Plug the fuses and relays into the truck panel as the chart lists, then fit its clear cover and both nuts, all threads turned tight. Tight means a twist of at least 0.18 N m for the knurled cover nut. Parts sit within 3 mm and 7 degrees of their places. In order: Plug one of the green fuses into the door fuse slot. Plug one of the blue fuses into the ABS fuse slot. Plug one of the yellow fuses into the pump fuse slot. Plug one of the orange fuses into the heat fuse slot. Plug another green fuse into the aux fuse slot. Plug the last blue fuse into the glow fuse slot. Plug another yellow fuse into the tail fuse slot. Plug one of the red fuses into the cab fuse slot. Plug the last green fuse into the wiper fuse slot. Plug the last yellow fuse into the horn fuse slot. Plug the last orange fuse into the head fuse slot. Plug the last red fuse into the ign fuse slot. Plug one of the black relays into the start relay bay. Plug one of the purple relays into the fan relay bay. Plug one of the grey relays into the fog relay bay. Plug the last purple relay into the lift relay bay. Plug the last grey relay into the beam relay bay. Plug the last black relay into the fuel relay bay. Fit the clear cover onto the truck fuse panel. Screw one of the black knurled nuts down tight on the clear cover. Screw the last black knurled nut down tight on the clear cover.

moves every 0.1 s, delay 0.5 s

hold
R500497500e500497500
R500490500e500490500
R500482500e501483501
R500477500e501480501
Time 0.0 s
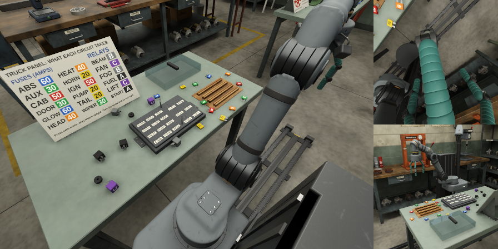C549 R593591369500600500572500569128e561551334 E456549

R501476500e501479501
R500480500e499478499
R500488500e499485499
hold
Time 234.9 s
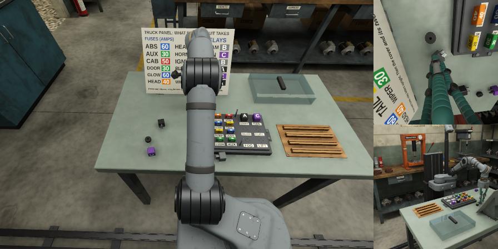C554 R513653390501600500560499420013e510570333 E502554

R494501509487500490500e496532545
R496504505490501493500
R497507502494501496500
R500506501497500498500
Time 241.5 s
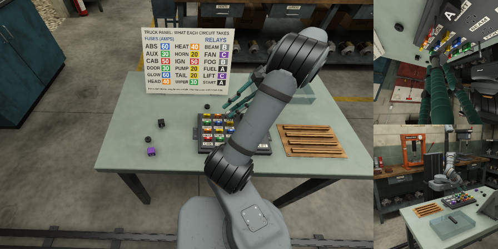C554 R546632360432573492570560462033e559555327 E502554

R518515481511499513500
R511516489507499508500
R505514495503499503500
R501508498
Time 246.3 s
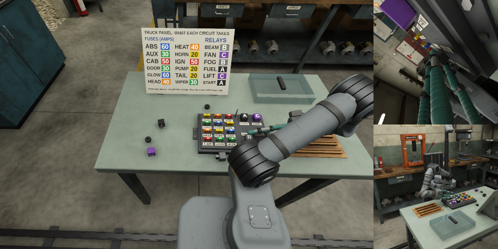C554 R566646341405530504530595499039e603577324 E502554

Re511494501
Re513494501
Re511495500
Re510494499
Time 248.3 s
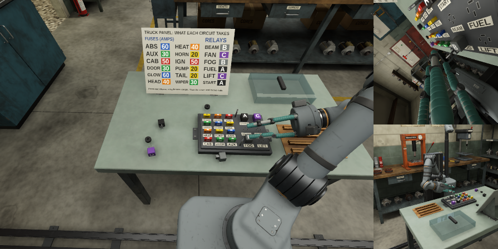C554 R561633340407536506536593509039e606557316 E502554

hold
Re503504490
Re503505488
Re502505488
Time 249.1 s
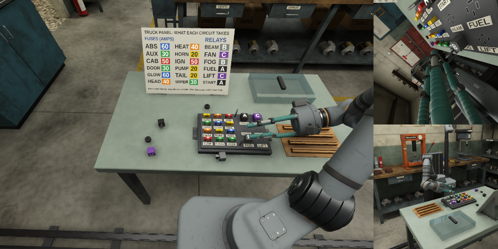C554 R561633340407536506536593509039e609558310 E502554

R459484490523494484500
R457489489524493482500
R457493490524491482500
R457496490523489482500
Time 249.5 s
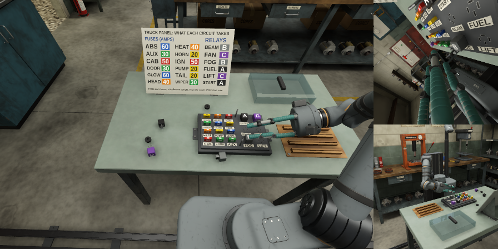C554 R561633340407536505536593509040e610561305 E502554

R456499490521488481500
R456501490520487481500
R457503490519485480500
R457505490518485480500
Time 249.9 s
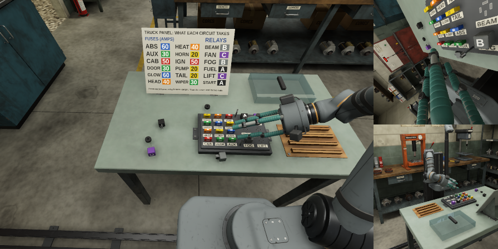C554 R546628336416552512553576538047e594547289 E502554

R458505491517485481500e500500505
R460505492515485482500e489500515
R459506491513484482500
R457508493512483482500
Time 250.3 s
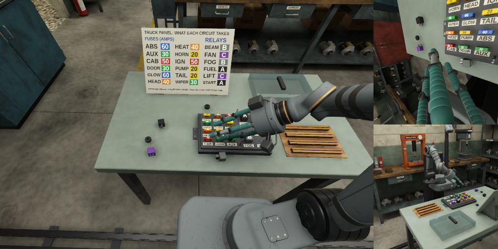C554 R527627332431570518560543567047e582541272 E502554

R457511494511483481500e458505526
R457513493511482480500e451507532
R456515494510481480500e443508534
R457518495508481479500e434510532
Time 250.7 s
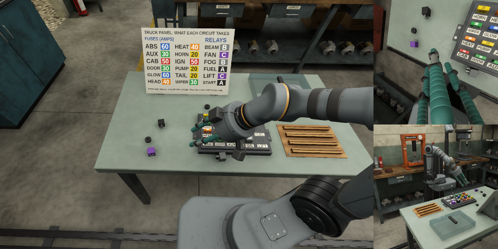C554 R509630328449583523550507586047e581541272 E502554

R459521496507482480500e430512525
R463524497505484483500
R472524499503487487500
R484521501502492492500
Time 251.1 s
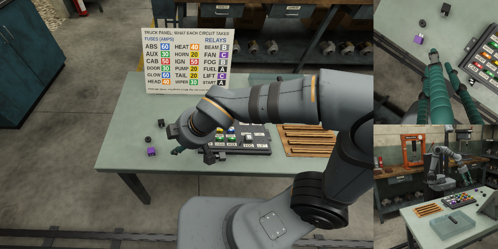C554 R491634325469591526524481595047e563543284 E502554

R493514502
R498506502501499500500
R500501501
hold
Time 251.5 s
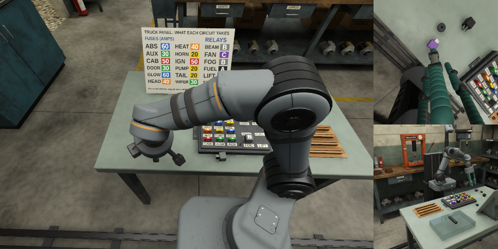C554 R474643323489595529491470595047e534548295 E502554

hold
R500504502
R499509504499499501500
R499515505
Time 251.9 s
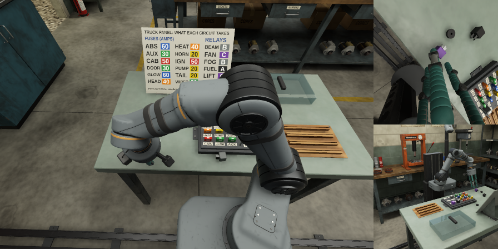C554 R469649324495595530482469593047e524552297 E502554

R499517505
R499513504
R499508503
hold
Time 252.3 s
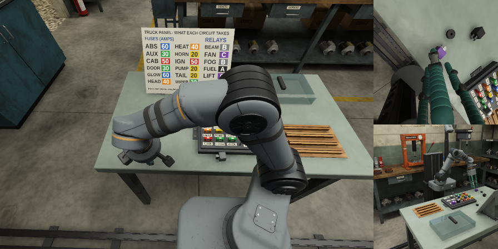C554 R468651325494595530481469593047e524552297 E502554

hold
hold
R500501500501500500483
hold
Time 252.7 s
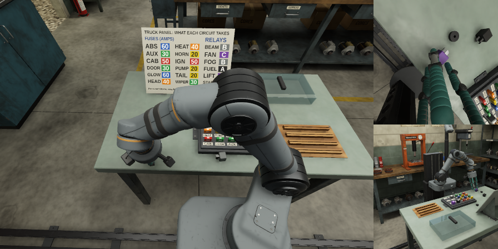C554 R468657326494595530481470593047e522555298 E502554

hold
R500501501
hold
hold
hold
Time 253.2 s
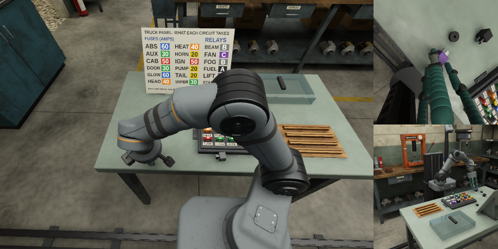C554 R468657326493595530481469593045e522555298 E502554

hold
R500500500500500500506
hold
hold
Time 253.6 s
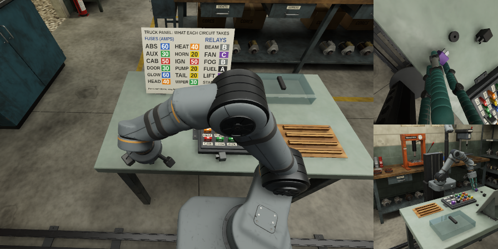C554 R468657327494595530481469593033e522555298 E502554

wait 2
R500497499500500500490
R500492498
R501487496
R501484495
R501487495
R500492497
R500497499
hold
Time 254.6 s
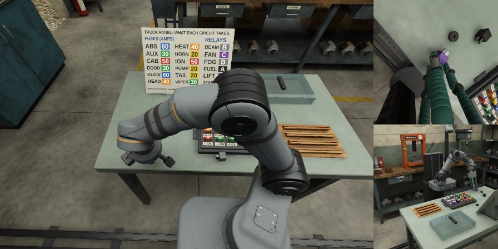C554 R468656326493595530481469593033e522554297 E502554

hold
hold
hold
hold
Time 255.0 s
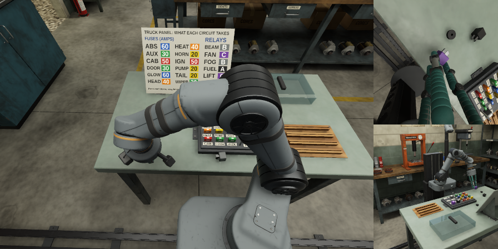C554 R468650324493595530481469593033e525552297 E502554

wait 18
R502492501500501500500
R506483504500503502500
R516474510499508505500
R528470516498513508500
R538471521497518511500
R544475523496521513500
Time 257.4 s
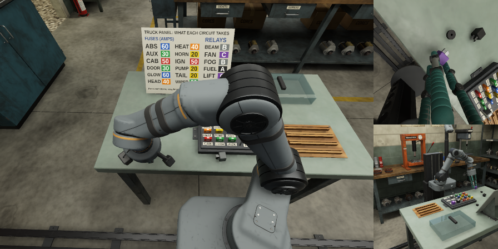C554 R469650324494595530481469593033e525552297 E502554

R546480522495522514500
R548483521495522514500
R549486519494522515500
R549488516493522516500
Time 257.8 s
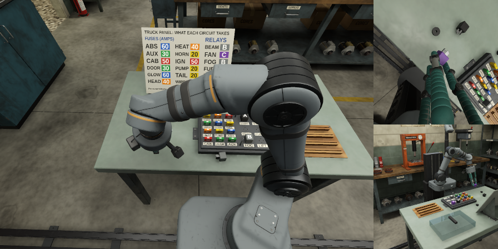C554 R477638329489595530498470595033e536547297 E502554

R549491514491522516500
R549493512490521516500
R549495510490520517500
R549496507489519518500
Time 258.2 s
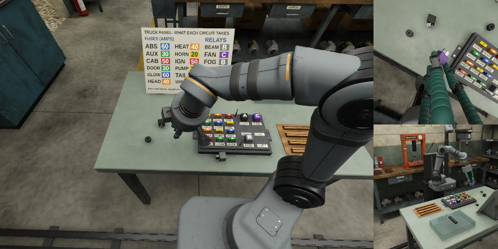C554 R497630339477593528534480592033e560542292 E502554

R548497505488517518500
R547499503487516518500
R546501502486515519500
R545502500486514520500
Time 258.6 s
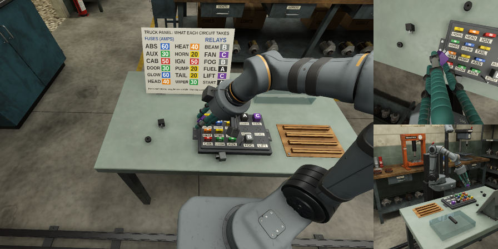C554 R519626344463589526564505577033e576541281 E502554

R545504499485512520500
R543506497484510520500
R541509495483507520500
R540511494483505520500
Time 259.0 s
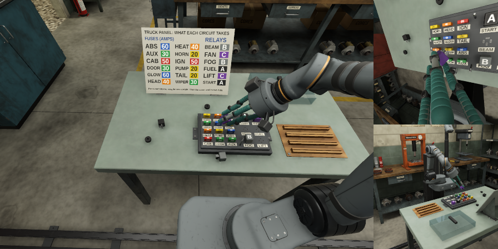C554 R540625346445580522575537554033e582541276 E502554

R538514493483504521500e549538532
R534518493483503520500e548545529
R528523493486501518500
R521525494489499514500
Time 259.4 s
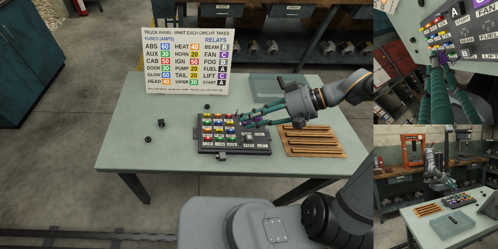C554 R559627345425564516566569529033e593546287 E502554

R511523496493498508500
R503518498496499503500
R499511499
hold
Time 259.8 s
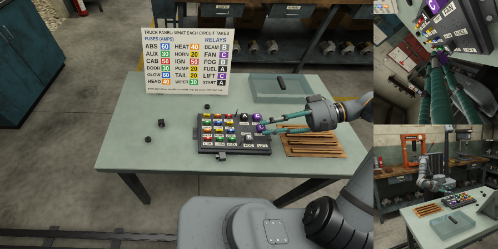C554 R575633342409541508541591507033e613561300 E502554

hold
hold
hold
hold
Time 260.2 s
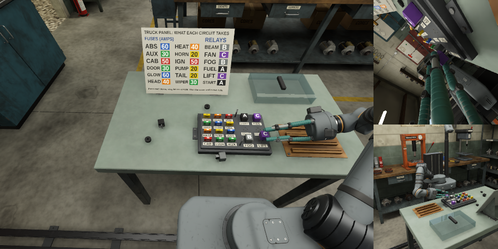C554 R580642341405530505530595499033e624576308 E502554

hold
R500501499501499500500
R500503498
R500506499
R500507500500500499500
R500505500
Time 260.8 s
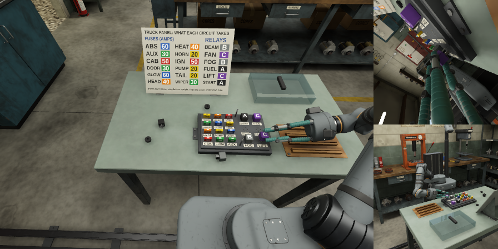C554 R580642341405531504531595499033e624576308 E502554

hold
hold
hold
hold
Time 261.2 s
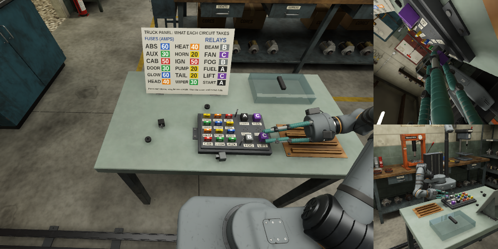C554 R580643340405531504531595500033e624577308 E502554

hold
R500505500
R500509500
R500511500
R499512500
R499510500
R499507500500499498500
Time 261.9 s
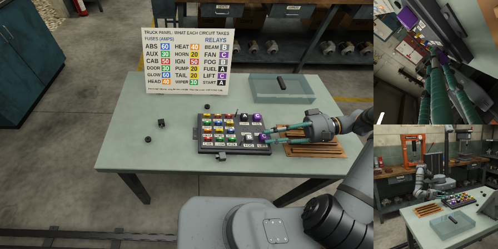C554 R580644340405531504531595500033e624577309 E502554

R499503500
R499499500
hold
hold
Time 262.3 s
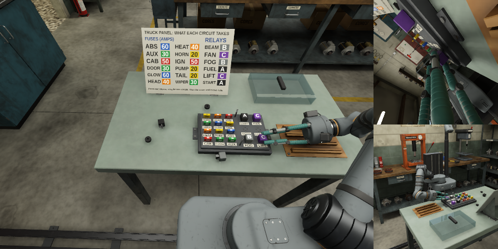C554 R580647341405530504530595500032e625579310 E502554

hold
hold
hold
R500499500500500500510
